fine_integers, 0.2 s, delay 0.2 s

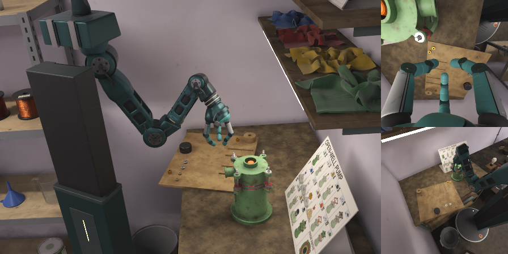R 260 -348 260, 1 -1 -100, 9 100 -1, 29, tips 0 -23 152, 20 12 152, -20 11 152. Base. Camera -928 -946 1041, 75 46 -47, 48 -87 -8
25963,-34799,25987,1446,31233,-174,2948,0,-2301,15216,2013,1162,15190,-1981,1144,15207,0,0,0

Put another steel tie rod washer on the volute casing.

29439,-25984,21835,-333,31318,53,2929,0,-2259,15237,2036,1160,15186,-1997,1180,15202,-2,0,1
